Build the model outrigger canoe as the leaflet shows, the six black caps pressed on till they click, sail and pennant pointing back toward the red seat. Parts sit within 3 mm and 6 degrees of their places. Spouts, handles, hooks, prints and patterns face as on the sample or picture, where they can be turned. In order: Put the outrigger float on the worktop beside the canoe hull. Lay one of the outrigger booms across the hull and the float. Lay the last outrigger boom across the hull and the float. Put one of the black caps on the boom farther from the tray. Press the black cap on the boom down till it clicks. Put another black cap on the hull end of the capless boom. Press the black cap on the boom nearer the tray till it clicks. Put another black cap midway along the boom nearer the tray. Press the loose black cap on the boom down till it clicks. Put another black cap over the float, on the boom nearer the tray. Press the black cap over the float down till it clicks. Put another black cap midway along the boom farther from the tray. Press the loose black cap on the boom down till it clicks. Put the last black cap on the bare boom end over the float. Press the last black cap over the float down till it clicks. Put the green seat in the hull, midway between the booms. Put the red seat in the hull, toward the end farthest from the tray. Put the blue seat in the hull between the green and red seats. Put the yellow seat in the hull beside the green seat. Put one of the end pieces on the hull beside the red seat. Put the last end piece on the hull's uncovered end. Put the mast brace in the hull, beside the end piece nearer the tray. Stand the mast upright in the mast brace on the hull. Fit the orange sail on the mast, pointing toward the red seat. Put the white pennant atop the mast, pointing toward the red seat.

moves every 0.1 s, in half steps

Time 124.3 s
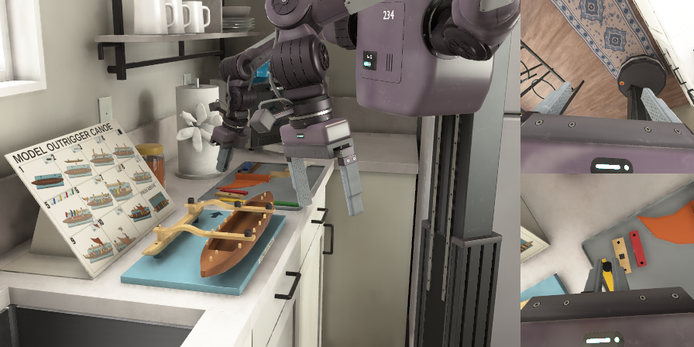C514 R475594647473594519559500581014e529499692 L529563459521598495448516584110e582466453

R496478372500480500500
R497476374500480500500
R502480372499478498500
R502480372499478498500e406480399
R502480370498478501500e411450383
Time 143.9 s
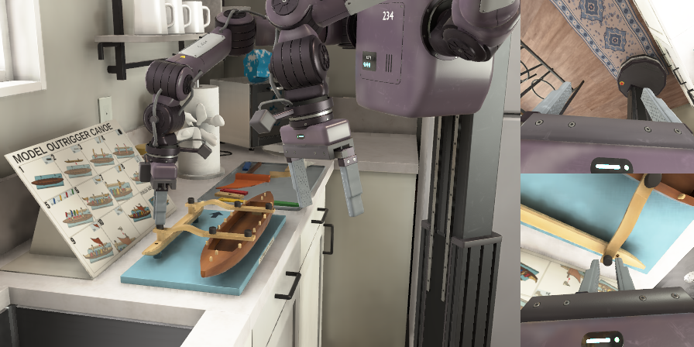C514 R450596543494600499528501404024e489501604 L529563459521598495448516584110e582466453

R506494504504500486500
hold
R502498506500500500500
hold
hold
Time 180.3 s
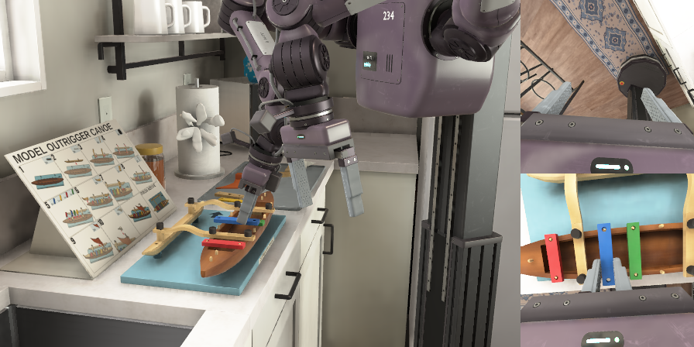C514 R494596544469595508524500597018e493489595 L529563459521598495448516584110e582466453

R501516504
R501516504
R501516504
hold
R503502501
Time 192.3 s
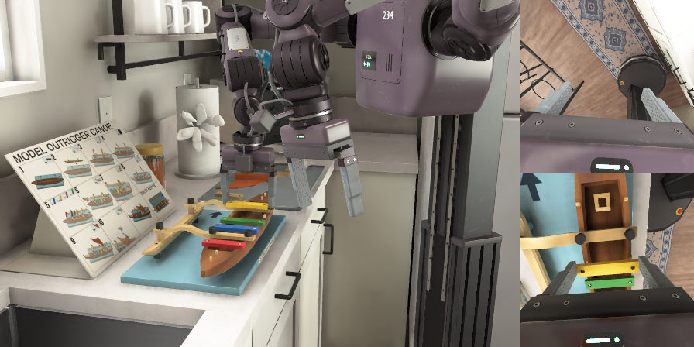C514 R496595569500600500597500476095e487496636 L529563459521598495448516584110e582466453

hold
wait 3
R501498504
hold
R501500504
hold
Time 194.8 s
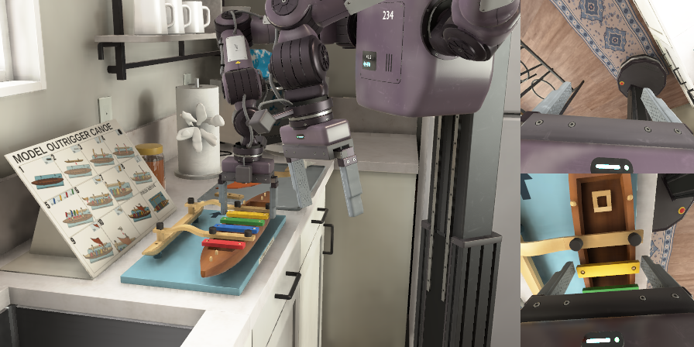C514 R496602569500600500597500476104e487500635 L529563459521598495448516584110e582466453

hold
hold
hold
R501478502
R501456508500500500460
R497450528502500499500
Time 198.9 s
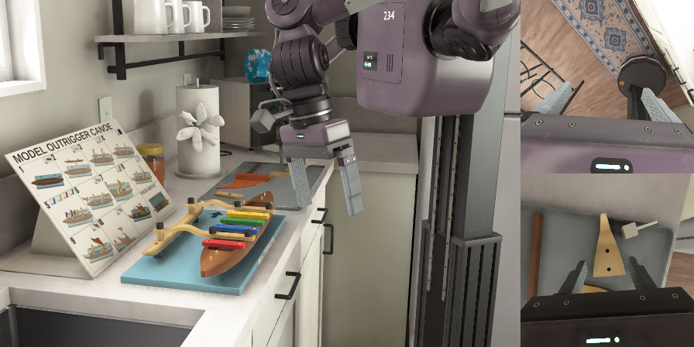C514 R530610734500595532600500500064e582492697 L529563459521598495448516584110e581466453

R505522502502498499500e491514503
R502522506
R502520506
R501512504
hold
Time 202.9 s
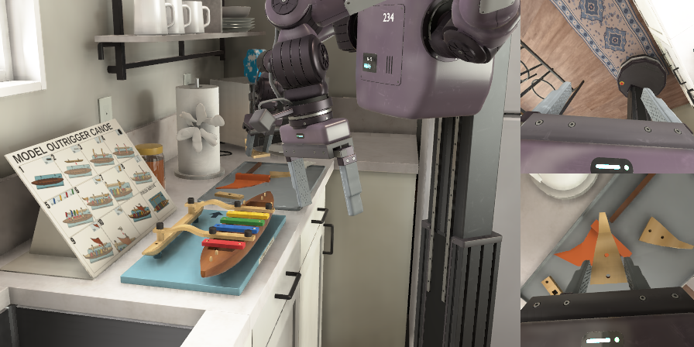C514 R498593690481595527582500558051e571488698 L529562459521598495448516584110e582467453

R439496386500458500500e422528508
R441496383498458501500e417528503
R446496381498456501500e413528498
R452496379501454502500
R456496378501454502500
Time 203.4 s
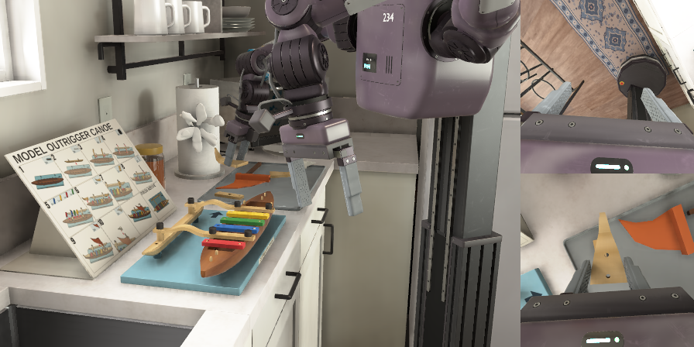C514 R482592657472594517550500586051e548495698 L529563459522598495448516584110e582467453

R461496376500456500500
R463496375498456501500
R467496374498454501500
R475496371500454500500
R479496372500454500500
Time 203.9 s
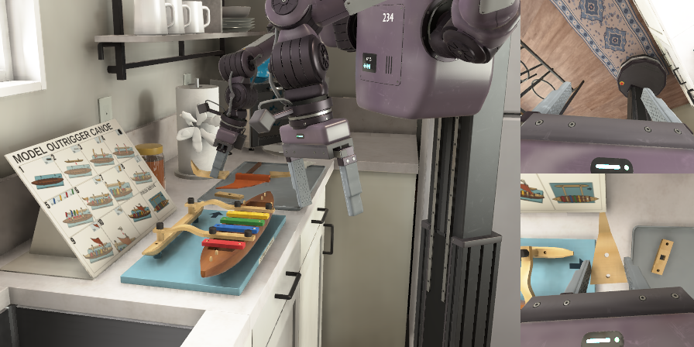C514 R472592622468595503509500600051e522502688 L529563459521598495448516584110e582467453

R483496371500454500500e411516433
R487496371498452501500
R491494370498452501500
R497496370500454500500
R502496370500454500500
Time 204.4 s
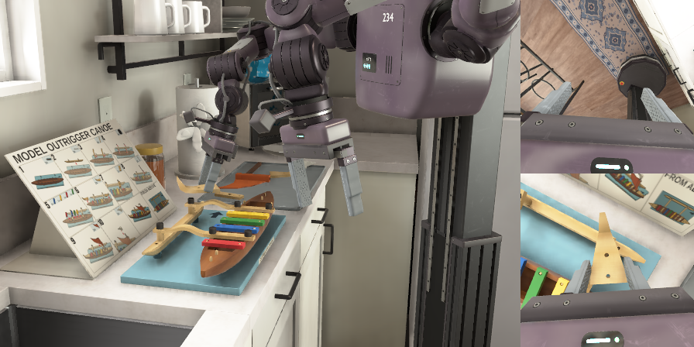C514 R469591586470595489464500593051e501507667 L529563459521598495448516584110e582467453

R506496369498454501500e448508406
R510496370498454501500e455504406
R513494373499454503500
R520494373500454500500
R522494374498454501500
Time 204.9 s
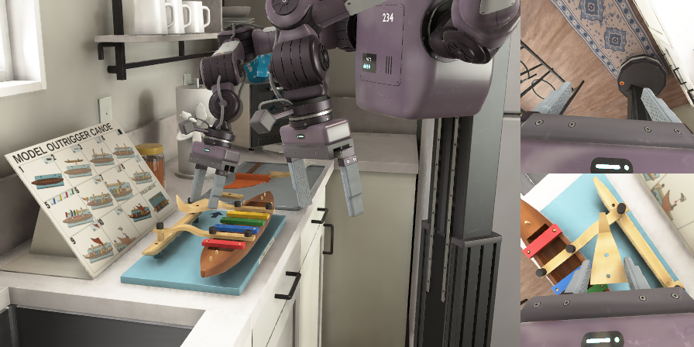C514 R472590549478595477427500569051e489509641 L529563459521598495448516584110e582467453

R525496377498456501500
R527496383498458501500
R526496392498462501500
R522496406500466500500
R521498419500470500500
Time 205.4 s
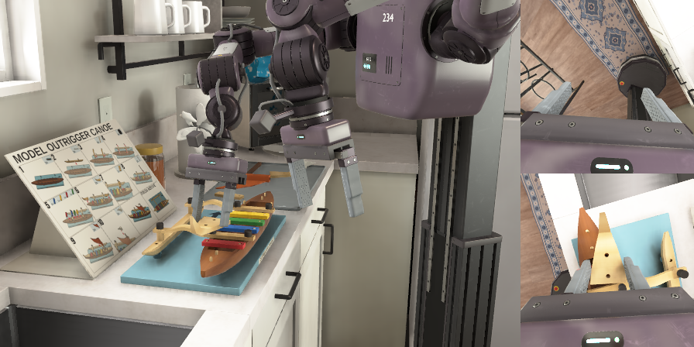C514 R479590518488595470407500537051e488509614 L529563458521598495448516584110e582467453

R517502433498474501500
R514508449498480501500
R510514463498486501500
R506518481500492500500
R502516495
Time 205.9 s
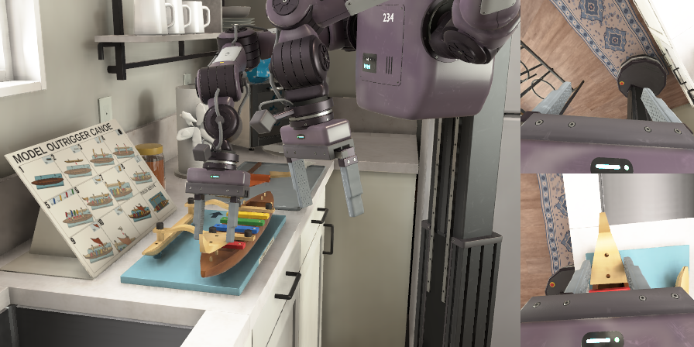C514 R481593507492595469403500524051e491510601 L529563459521598495448516584110e582467453

R503510501
hold
hold
hold
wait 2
R501496508
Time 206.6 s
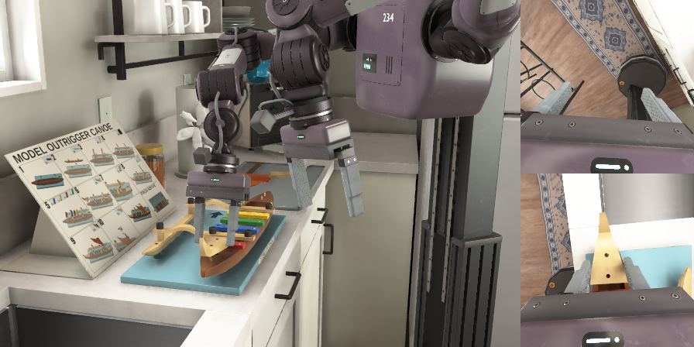C514 R482595507492595469403500524051e492511601 L529563459521598495448516584110e582467453

hold
R500498506
hold
hold
R501506502500498500500
R498514501500496500500
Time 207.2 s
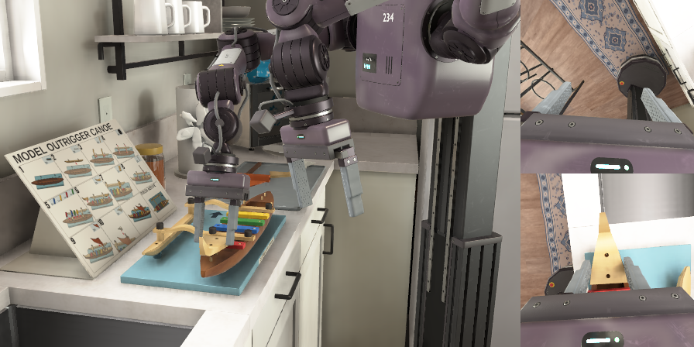C514 R481595507493595469403500523051e491511601 L529563459521598495448516584110e582467453

R499518503
R501518502
R503516503
R503514503
R501510504
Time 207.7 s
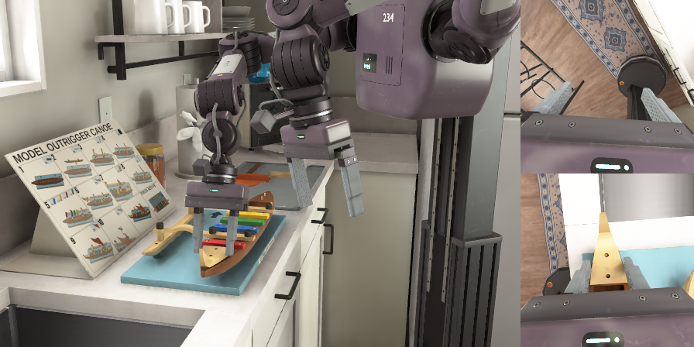C514 R481600507493595469402500522051e492513600 L529563459521598495448516584110e582467453

hold
hold
R501500504500500500510
hold
hold
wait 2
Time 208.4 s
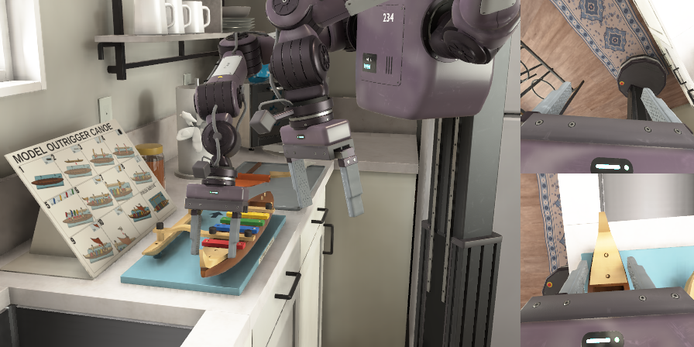C514 R481601507493595469402500522061e492514600 L529563459521598495448516584110e582467453

hold
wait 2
R503478509
R503458516498500501503
R503452522500502500500
R502458535502504499500
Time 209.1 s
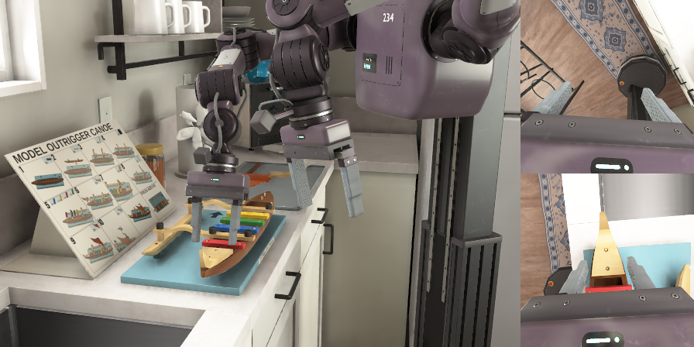C514 R481595509493595468403500522061e490510604 L529563459521598495448516584110e582467453

R498474562502510499500e486482545
R496490592504516499500
R494500616504520499500
R491502628506522498500
R494502631506522498500
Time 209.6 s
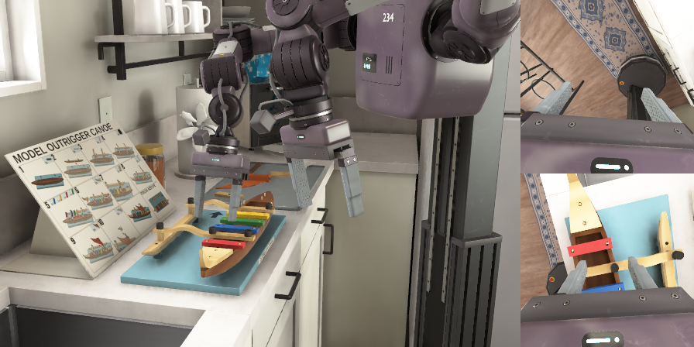C514 R479591535489596473407500537064e487508626 L529563459521598495448516584110e582467453

R496502630506522498500
R500502629505524496500
R503502630505524496500
R503504630505522496500
R505504630507522495500
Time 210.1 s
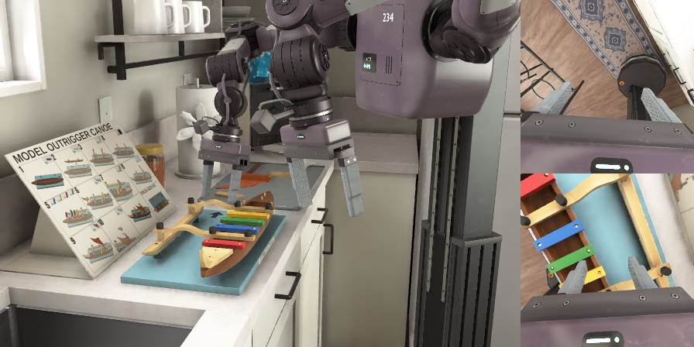C514 R479592571486597480418500557064e494507657 L529563459521598495448516584110e582467453

R509502630507524495500
R511502630505524496500e562484589
R513502629505522496500e571480590
R515502628505522496500e579482583
R518502627505524496500
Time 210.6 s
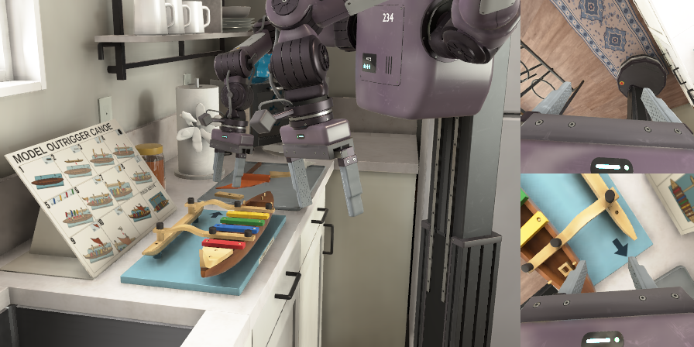C514 R482593607487598488432500574064e514502682 L529563459521598495448516584110e582467453

R520502626504524494500
R525502627504524494500
R525502627503524497500
R529502626502522495500
R532502622504522494500
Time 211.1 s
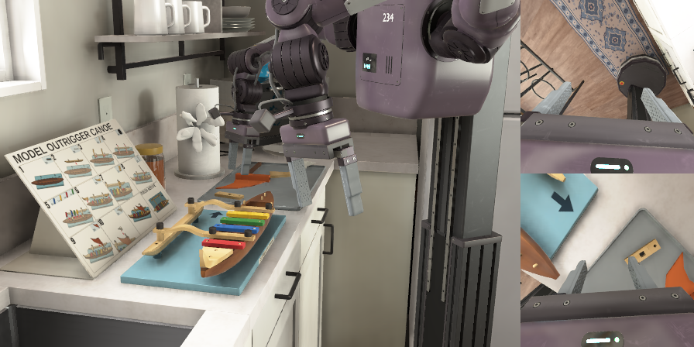C514 R488593642489599493451501587064e542497697 L529562459521598495448516584110e582467453

R534502624504524494500e586488517
R536502623502524495500
R539502620502522495500
R544502620502522495500
R543500618502522495500e558488497
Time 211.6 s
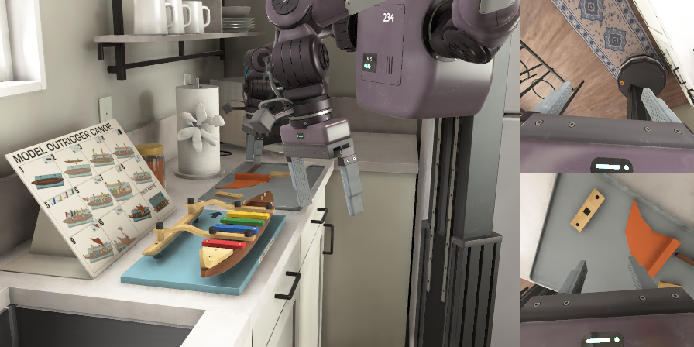C514 R498594676493600497471500596064e565492699 L529562459521598495448516584110e582467453

R547500617502522495500e547492494
R548502615502522495500e540488495
R552502613502522495500e530486494
R550504603501520496500e520490495
R546512590501518496500e504500499
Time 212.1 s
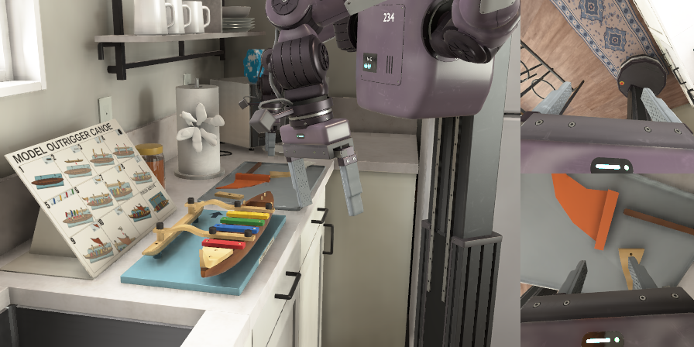C514 R511595707498600499491501600064e576489698 L529563459521598495448516584110e582467453

R534530569501514497500e494508502
R522546545501508497500
R514550523501504497500
R507546508
R503534501
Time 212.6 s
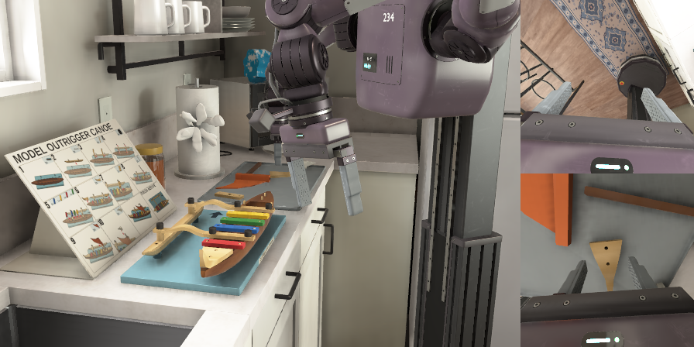C514 R516607719501600500499500600064e572492699 L529562459522598495448516584110e582467453

R502520499
R504508499
hold
R504498499
hold
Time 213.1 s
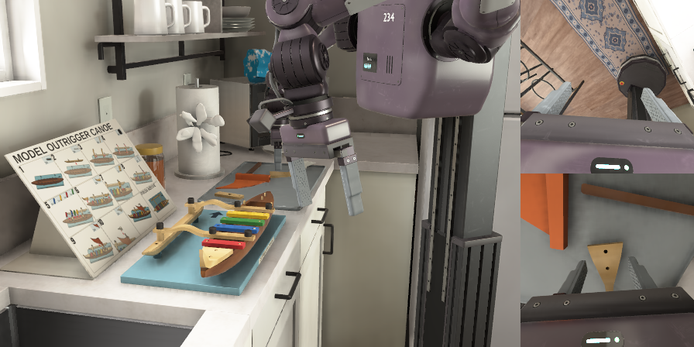C514 R517610719500600500499500600064e570492699 L529562459521598495448516584110e582467453

hold
hold
R503498497
R504498494
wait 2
R502514499
